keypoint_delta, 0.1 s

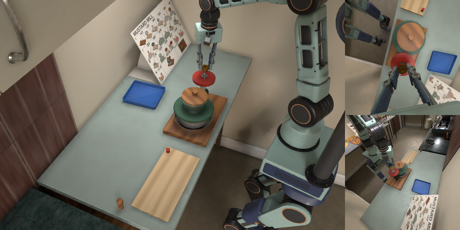R 138 812 1083, 0 100 0, -99 0 -14, 28. Base. Camera 1070, 0 72 70, 100 0 0

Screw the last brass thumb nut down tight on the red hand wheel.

R500508505472500496528500504 B500500500
